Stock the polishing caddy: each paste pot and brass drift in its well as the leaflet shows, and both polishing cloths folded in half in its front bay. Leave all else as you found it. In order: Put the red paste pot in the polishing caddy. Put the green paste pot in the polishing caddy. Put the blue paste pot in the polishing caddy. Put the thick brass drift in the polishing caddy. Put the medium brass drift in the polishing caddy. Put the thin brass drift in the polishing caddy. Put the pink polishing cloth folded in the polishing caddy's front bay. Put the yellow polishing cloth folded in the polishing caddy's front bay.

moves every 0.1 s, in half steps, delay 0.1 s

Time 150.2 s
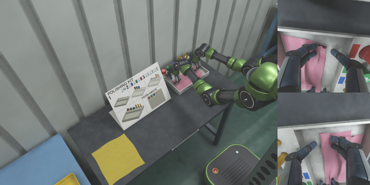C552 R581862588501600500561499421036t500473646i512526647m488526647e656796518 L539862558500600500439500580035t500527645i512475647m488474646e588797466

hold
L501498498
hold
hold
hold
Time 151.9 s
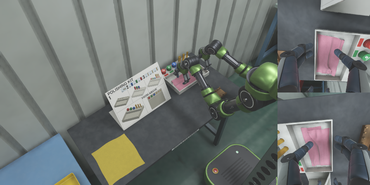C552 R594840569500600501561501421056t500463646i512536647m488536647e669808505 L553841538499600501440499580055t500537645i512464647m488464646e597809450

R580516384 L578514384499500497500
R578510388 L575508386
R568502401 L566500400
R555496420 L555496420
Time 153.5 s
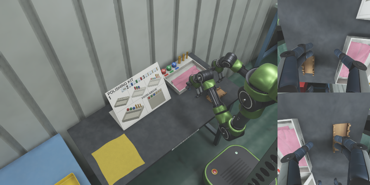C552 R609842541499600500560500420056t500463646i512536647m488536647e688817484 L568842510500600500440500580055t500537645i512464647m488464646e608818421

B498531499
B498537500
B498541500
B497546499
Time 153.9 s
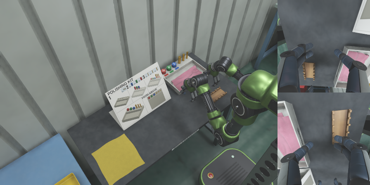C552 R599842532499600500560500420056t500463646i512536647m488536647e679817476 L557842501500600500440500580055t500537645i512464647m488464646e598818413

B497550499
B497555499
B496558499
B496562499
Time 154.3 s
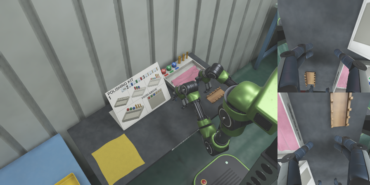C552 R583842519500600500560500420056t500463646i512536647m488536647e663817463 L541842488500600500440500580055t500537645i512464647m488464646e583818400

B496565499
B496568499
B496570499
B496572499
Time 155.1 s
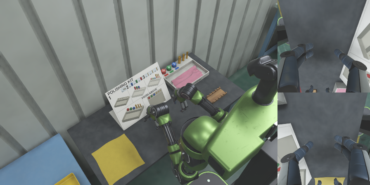C552 R538842482500600500559500419056t500463646i512536647m488536647e620817426 L497842451500600500441500581055t500537645i512464647m488464646e538818364

B496574499
B496574499
B496572499
B496570499
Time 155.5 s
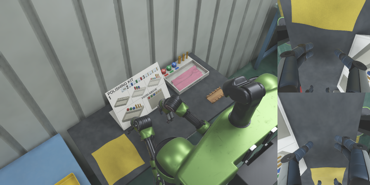C552 R515842462500600500559500419056t500463646i512536647m488536647e596817406 L473842432500600500441500581055t500537645i512464647m488464646e514818345

B496568499
B496565499
B496562498
B496559499
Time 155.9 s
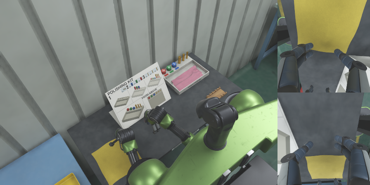C552 R493842445500600500559500419056t500463646i512536647m488536647e574817388 L451842414501600500442500581055t500537645i512464647m488464646e492818327

B497555499
B497550499
B497546499
B497541499
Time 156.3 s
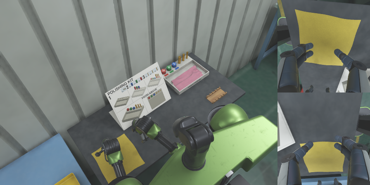C552 R476842431500600500558500419056t500463646i512536647m488536647e556817373 L434842401501600500442500581055t500537645i512464647m488464646e474818312

B498536500
B499531500
B499525500
B499519499
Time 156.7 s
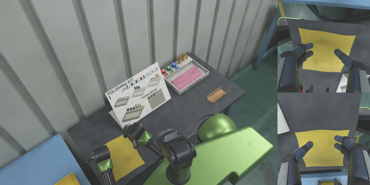C552 R465842421500600500558500419056t500463646i512536647m488536647e544817364 L423842392500600500442500581055t500537645i512464647m488464646e462818303

B499514499
B499508500
hold
hold
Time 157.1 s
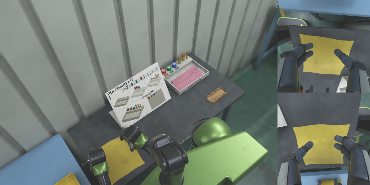C552 R461842418500600500558500419056t500463646i512536647m488536647e539817359 L419842389501600500442500581055t500537645i512464647m488464646e457818299

hold
hold
hold
hold
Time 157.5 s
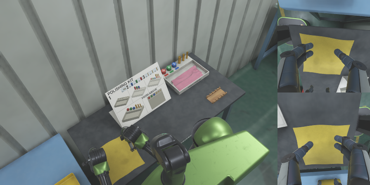C552 R462842419500600500558500419056t500463646i512536647m488536647e539817360 L420842389500600500442500581055t500537645i512464647m488464646e457818299

R501520503500502500500 L500520506500502500500
R504546512 L499544517
R505576519500506500500 L499574528500506500500
R503592523500508500500 L497590533500506500500
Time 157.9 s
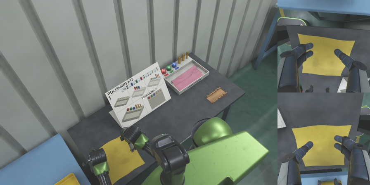C552 R462846420500600500558500418056t500463646i512536647m488536647e540817359 L419846390500600500443500582055t500537645i512464647m488464646e457818299

R504588517 L498588525502506501500
R502576510 L498576514502504501500
R502560501 L500562504
R501550498 L501550498
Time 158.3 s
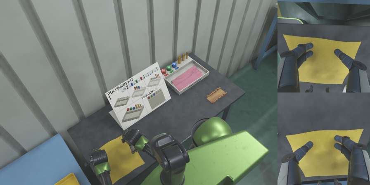C552 R462858422500600500555500416056t500463646i512536647m488536647e541817359 L419858394500600500445501583055t500537645i512464647m488464646e457817299

R501534498 L501534498
L501518498
hold
hold
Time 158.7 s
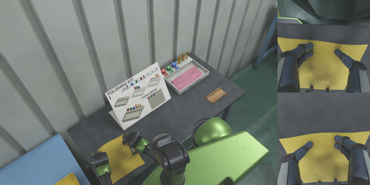C552 R462865422500600500555500416056t500463646i512536647m488536647e542818358 L419865394500600500445500584055t500537645i512464647m488464646e457818299

hold
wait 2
R501500498 L501502498
R501502498 L501504498
R501504498 L501506498
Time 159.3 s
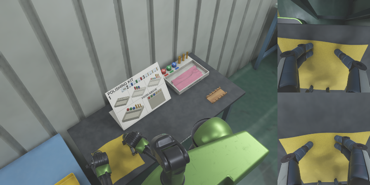C552 R462865422500600500555500416056t500463646i512536647m488536647e542818358 L419865394500600500445500584055t500537645i512464647m488464646e458818298

L501506498
hold
hold
hold
Rm500501500
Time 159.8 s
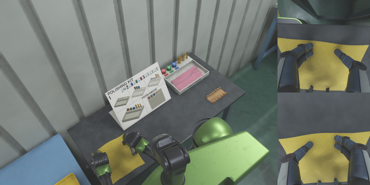C552 R462865422500600500555500416055t500463646i512536646m488535647e542818358 L419865394500600500445500584055t500537645i512464646m488464646e457818299

R503504499
L501502498
hold
hold
Ri500501501
Rm500501500 Li500499500
hold
Li500499501
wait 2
Rt500508500i500492500m500492500 Lt500492500i500508500m500508500
Rt500512500i500488500m500488500 L501504498t500488500i500512500m500512500
Rt500512500i500488500m500488500 Lt500488500i500512500m500512500
Rt500513500i500501500m500488500 Lt500488500i500500499m500512500
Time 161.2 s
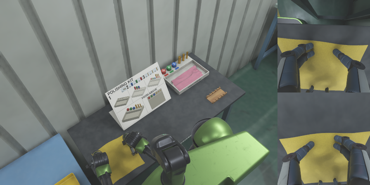C552 R462865422500600500555500416047t500468646i512534647m488531647e542818358 L419865394500600500445500584045t500531645i512466647m488470646e457818299

Rt500513500m500488500 L499504502t500488500i500499499m500512500
Rt500512500m500488500 Lt500489500m500512500
Rt500506498i500491499m500497499 Lt500497499i500506500m500501500
Rt500511495i500483498m500494497 Lt500491496i500513499m500504498
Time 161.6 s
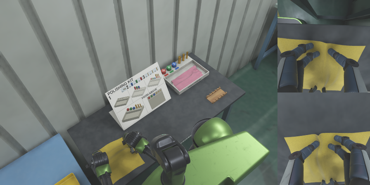C552 R462865423500600500555500416029t500480646i512535647m488518647e542818358 L419865395500600500445500584028t500519646i512466646m488483647e457818299

R505504493t500516493i500480497m500491496 Lt500486493i500517497m500508496
Rt500512495 Lt500487494i500516497m500509496
Rt500507497i500488497m500494498 Lt500492497m500507498
R500500500t500505499i500493498m500495499 Lt500496499i500506499m500504499
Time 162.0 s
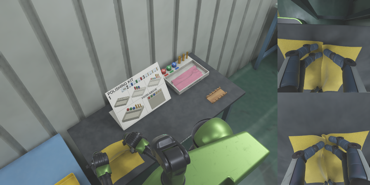C552 R462865422500600500555500416001t500495641i512518645m488508643e542818358 L419866394500600500445500584002t500506640i512480644m488492643e458818298

Ri500495499 L501500498t500496500m500505499
Rt500504499m500495499 Li500503500m500506499
Rt500505498i500496499m500494498 Lt500495499
Ri500496499m500494498 Li500503500m500507498
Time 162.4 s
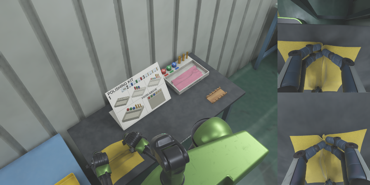C552 R462865422500600500555500416000t500496641i512513644m488507644e542818358 L419866394500600500445500584000t500504641i512485644m488492644e458818298

Rt500506498m500494498 Lt500494498i500504499m500508497
Ri500496499
Lt500493497m500509497
hold
Rt500505498i500497499m500494498 Lt500494498
Rt500503499i500498500m500495499 Lt500495498i500502500m500508497
R503502499m500496499 L501502498
Rt500503500i500499500 L501504498t500496498
Rt500502500m500497499 Lt500496499i500501500m500507498
Rt500501500i500500501m500498499 Lt500497499
R501504498t500499501i500501501m500498500 Li500500501m500506498
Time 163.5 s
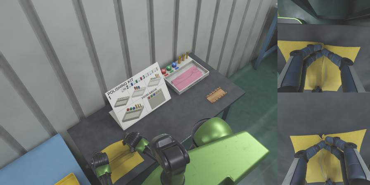C552 R462865422500600500555500416000t500496642i512512645m488506645e542818358 L419866394500600500445500584000t500503642i512487644m488492645e458818298

Rt500498501m500499500 Lt500498500
Rt500498502i500502501 Lt500499500i500499500m500505498
Rt500497502m500500501 Lt500500501i500499500m500504499
Ri500503501 Lt500501501i500498500m500503499
Lt500502502i500498501m500503500
Li500498501m500502500
Lt500503502i500498501
Rm500501500
R502502501t500501500i500499500m500498499 L501504498t500498499i500502499m500505498
R502500501t500506497i500495498m500494497 L501502498t500492496i500506498m500509497
Rt500511495i500491497m500490496 L501500498t500489494i500509497m500512495
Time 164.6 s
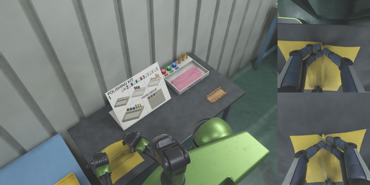C552 R462865422500600500555500416000t500495644i512514646m488506646e542818358 L419865394500600500445500584000t500505644i512485645m488492646e457818298

hold
Rt500510495
hold
Rt500510495i500492497m500490496 Li500503499
hold
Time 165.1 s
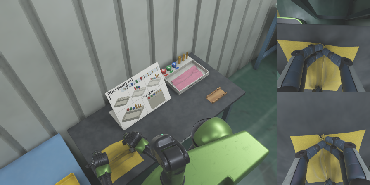C552 R462865423500600500555500416000t500496643i512512645m488505646e542818358 L419865394500600500445500584000t500504643i512490644m488492646e457818298

R501500498
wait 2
R501496498 L501496498
R501492498 L501490498
R501482498 L501482498
R501474498 L500474500
R501466498 L502466501
